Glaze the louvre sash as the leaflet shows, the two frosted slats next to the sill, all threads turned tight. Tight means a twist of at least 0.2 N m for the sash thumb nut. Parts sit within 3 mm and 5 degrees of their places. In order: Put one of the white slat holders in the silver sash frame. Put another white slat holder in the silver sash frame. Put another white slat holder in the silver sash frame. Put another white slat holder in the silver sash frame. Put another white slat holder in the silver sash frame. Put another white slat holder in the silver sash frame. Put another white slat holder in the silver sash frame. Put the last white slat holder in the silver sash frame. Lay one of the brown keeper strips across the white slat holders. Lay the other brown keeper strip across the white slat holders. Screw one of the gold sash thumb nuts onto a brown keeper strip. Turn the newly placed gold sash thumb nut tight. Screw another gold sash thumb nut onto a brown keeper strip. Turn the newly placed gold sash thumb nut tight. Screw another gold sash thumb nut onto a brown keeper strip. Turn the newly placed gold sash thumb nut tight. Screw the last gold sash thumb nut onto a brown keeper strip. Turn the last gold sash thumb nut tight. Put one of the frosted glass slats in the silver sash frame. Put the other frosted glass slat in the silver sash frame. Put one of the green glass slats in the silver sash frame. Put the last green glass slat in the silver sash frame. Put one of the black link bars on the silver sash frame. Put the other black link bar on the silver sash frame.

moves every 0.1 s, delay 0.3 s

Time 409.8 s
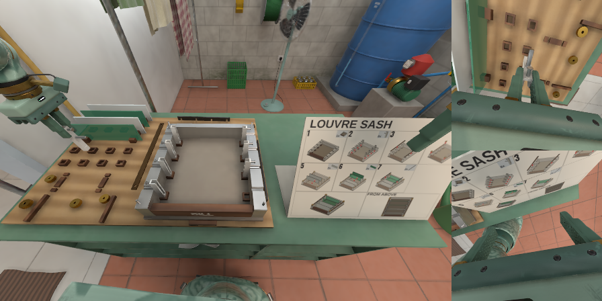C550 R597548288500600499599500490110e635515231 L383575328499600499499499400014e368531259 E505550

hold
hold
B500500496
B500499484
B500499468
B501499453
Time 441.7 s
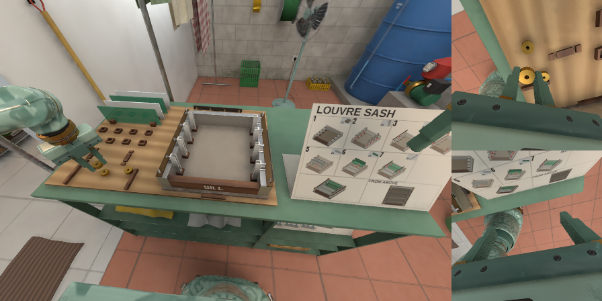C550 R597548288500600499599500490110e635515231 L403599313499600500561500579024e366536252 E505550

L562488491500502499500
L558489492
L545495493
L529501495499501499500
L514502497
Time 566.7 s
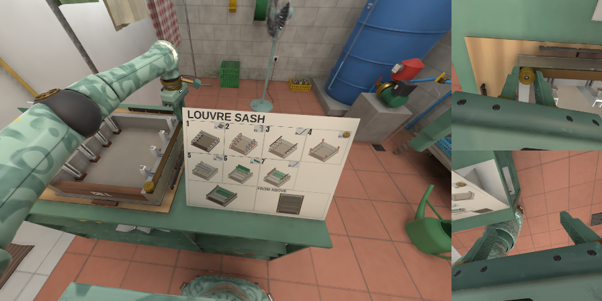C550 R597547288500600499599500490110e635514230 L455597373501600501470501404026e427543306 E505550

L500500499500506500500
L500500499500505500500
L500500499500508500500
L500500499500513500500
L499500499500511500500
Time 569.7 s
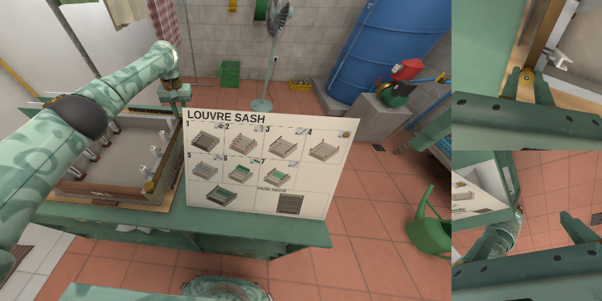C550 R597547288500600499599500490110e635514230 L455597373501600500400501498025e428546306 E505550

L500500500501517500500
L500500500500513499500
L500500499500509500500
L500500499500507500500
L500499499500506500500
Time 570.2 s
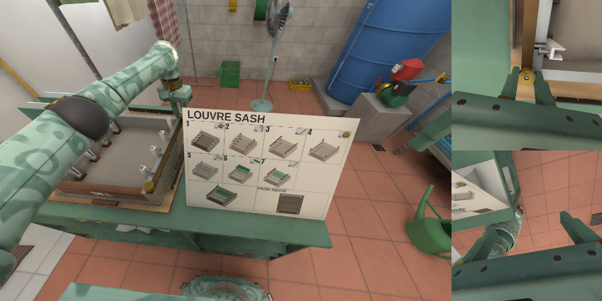C550 R597547288500600499599500490110e635514230 L455597373501600500404501529026e429546306 E505550

L500499499500506500500
L500499500500507499500
L500499500500511499500
L500499499500515500500
L500499499500516500500
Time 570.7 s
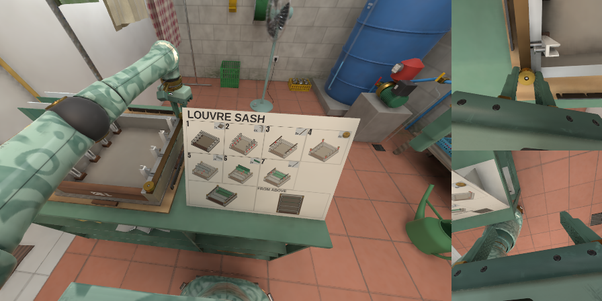C550 R597547288500600499599500490110e635514230 L455597373500600499409501541026e429547306 E505550

L500499499500517500500
L500500499500517500500
L500500500500515500500
L501500500500509499500
hold
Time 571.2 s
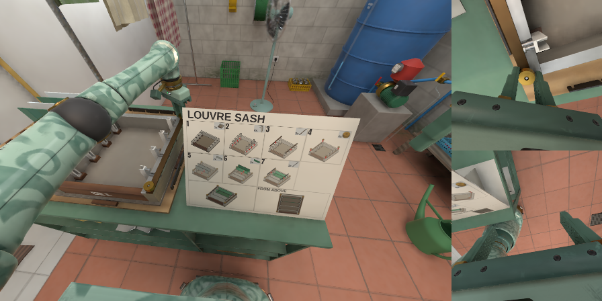C550 R597547288500600499599500490110e635514230 L455597373500600499425501566025e430547306 E505550

hold
L500499499500501500511
hold
hold
hold
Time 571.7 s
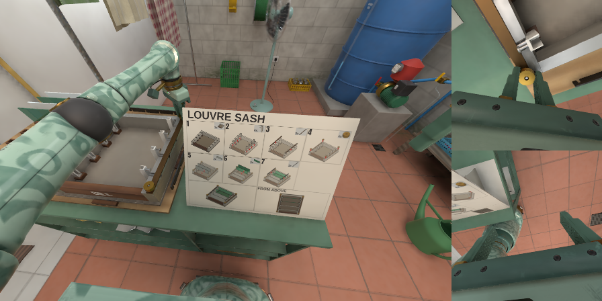C550 R597547288500600499599500490110e635514230 L455597373500600499431501572034e430547306 E505550

L500500500500496500500e498497499
L500500500500478500500e496496500
L500499500500459500500
L500499500500450500500
L499499499500448500500
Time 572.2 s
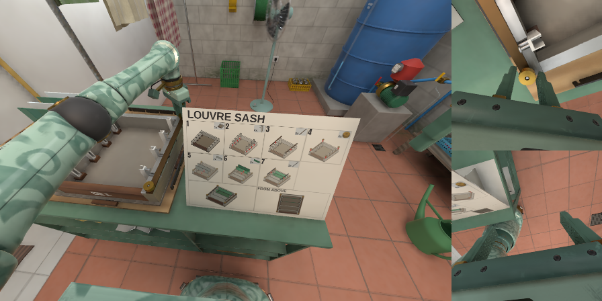C550 R597547288500600499599500490110e635514230 L455597373500600499421501562035e429546306 E505550

L499499499500449500500
L500499500500449500500
L500499500499448500500
L500499499499452500500
L500500499500470500500e498495500
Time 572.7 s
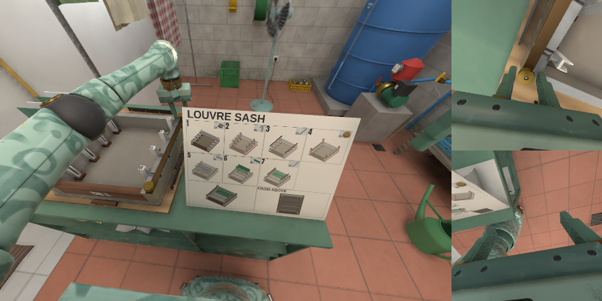C550 R597547288500600499599500490110e635514230 L455596373500600500404501471035e428545306 E505550

hold
hold
hold
L500499499500500500465
hold
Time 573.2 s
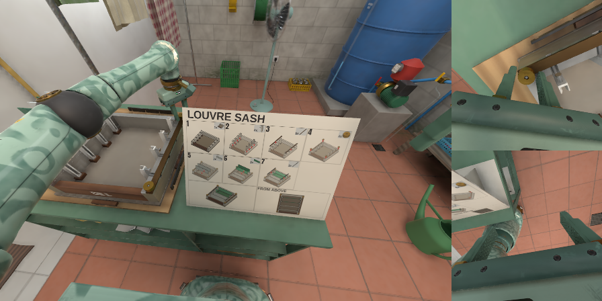C550 R597547288500600499599500490110e635514230 L455597373500600500428501431035e427544306 E505550

hold
hold
L500499500500501500500
L500499500500507500500
L500499500500514500500
L500499499500518500500
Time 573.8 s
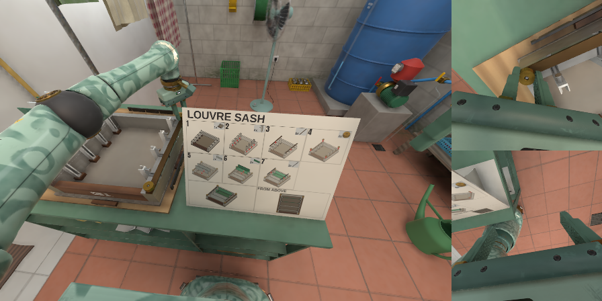C550 R597547288500600499599500490110e635514230 L455597373500600500428501431024e427544306 E505550

L500499499500494500500
hold
hold
hold
hold
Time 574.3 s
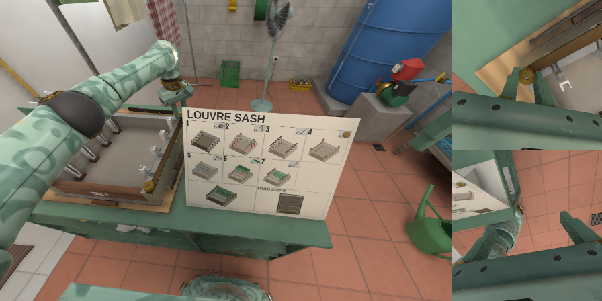C550 R597547288500600499599500490110e635514230 L455597373500600500425500434025e428544306 E505550

L500499500500502500500
L500500500500504500500
L500500500501504500500
hold
L500500499500502500500
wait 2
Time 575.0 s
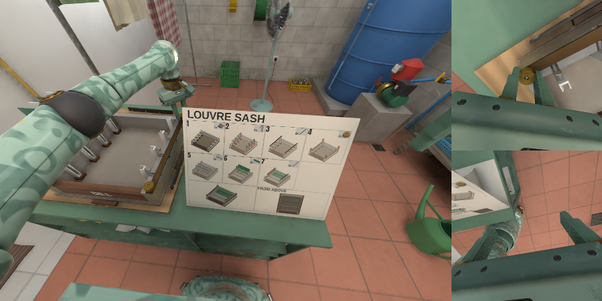C550 R597547288500600499599500490110e635514230 L455597373500600500423500436024e428544306 E505550

E502500
E519499
E548498
E577496
E590496
E582496
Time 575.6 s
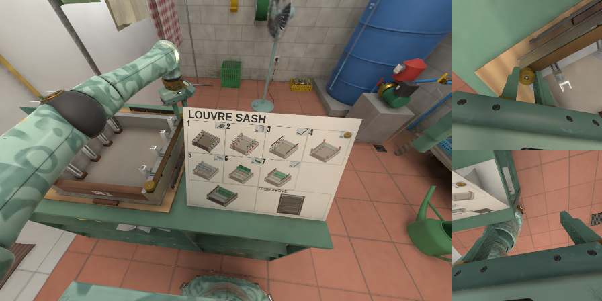C550 R600547284500600499599500486110e635514225 L461597374500600500420500439024e431544309 E508550

E554498
hold
hold
hold
hold
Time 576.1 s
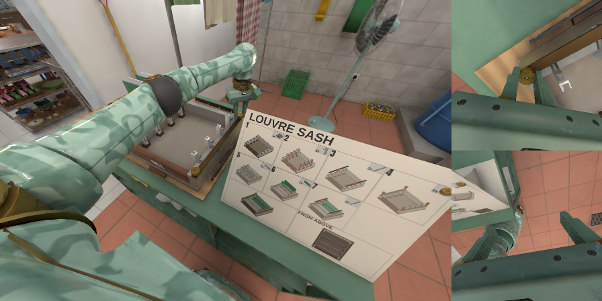C549 R614548243500600500587500450110e624514175 L519597379500600500404500474024e466544329 E530549

hold
hold
L500499500500501500512
hold
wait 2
L499498499
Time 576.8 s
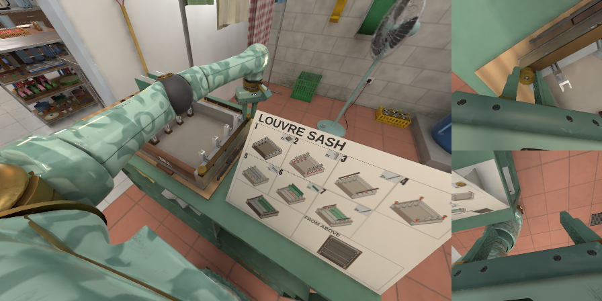C549 R614548239500600500585500447110e623514171 L524597378500600500403500477031e470544330 E532549

L499490499
L498480500500499500500
L493475500500494500500
L484477500500487500500
L470486501500476500500
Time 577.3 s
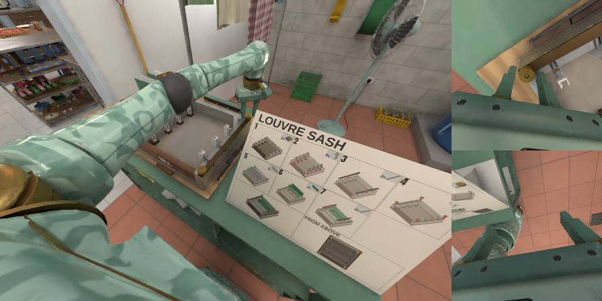C549 R614548239500600500585500447110e622514171 L524594378500600500403500478036e470544330 E532549

L457495501499466500500
L448499501499459499500e444494505
L444499501499455500500
L442499501499453500500
L441500502499453500500
